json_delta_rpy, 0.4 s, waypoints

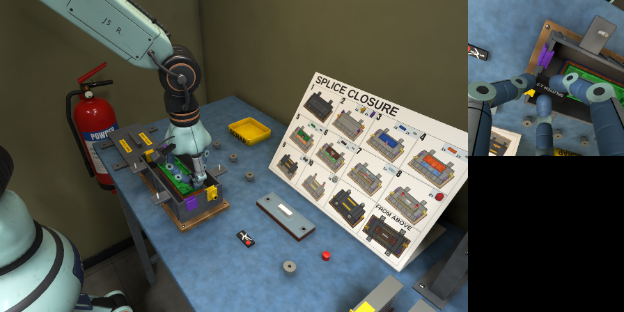R 344 -113 129, 0 0 -100, 10 99 0, 18, tips 0 -22 147, 13 5 146, -14 6 146. Base. Camera 121 -600 581, 46 66 -60, 81 -59 -2

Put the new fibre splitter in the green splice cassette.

{"arm": {"position": {"x": 9.5, "y": 93.9, "z": -16.3}, "rotation": {"roll": 0.4, "pitch": 0.0, "yaw": 4.3}, "grip": 0.02, "thumb": {"thumb_x": 0.0, "thumb_y": -0.1, "thumb_z": 0.0}, "index": {"index_x": -8.9, "index_y": -0.9, "index_z": -3.9}, "middle": {"middle_x": 8.5, "middle_y": -1.8, "middle_z": -3.3}}, "base": {"forward": -0.1, "left": 0.0, "turn_left": 0.0}}
